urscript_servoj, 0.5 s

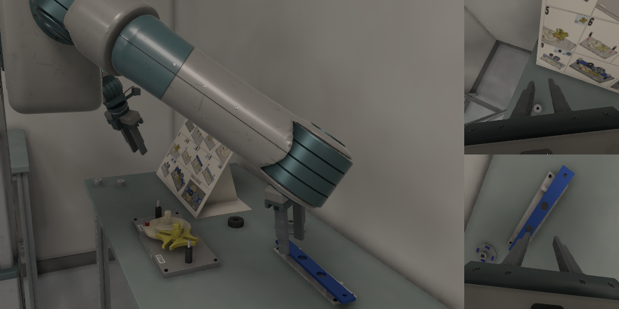R joints 51 45 -80 113 50 -77 -47, 527 -212 88, 16 5 -99, -89 -43 -17, 56. L joints 23 89 -80 136 9 -61 -70, 337 504 127, 41 23 -88, 49 -87 0, 34. Torso joints 935. Base. Camera -20 -1011 592, 41 86 -30, 91 -42 4
servoj([0.8911, 0.7882, -1.4042, 1.9643, 0.8734, -1.3428, -0.8285]) # right
rq_move(144) # right
servoj([0.4101, 1.5568, -1.4033, 2.3810, 0.1549, -1.0680, -1.2208]) # left
rq_move(188) # left
set_torso([0.935])
set_base([0.000, 0.000, 0.0000])

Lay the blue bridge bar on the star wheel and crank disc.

servoj([0.8939, 0.6832, -1.3152, 1.6519, 1.0409, -1.4229, -0.6196]) # right
servoj([0.4094, 1.5577, -1.4039, 2.3820, 0.1530, -1.0677, -1.2194]) # left
